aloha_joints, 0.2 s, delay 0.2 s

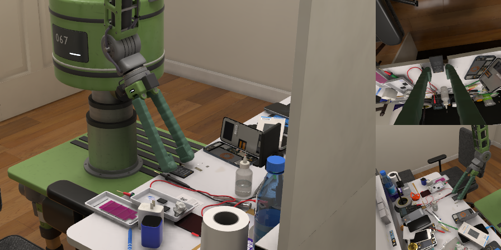R joints -54 64 130 -28 -47 -11, 268 454 33, 0 57 -82, -100 0 0, 48. Torso joints 100. Camera 1361 1325 766, -72 -55 -42, -61 79 1
[-0.941, 1.124, 2.264, -0.481, -0.812, -0.194, 0.34, 0.100]

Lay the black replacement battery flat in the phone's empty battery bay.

[-0.881, 1.151, 2.307, -0.499, -0.866, -0.256, 0.34, 0.100]
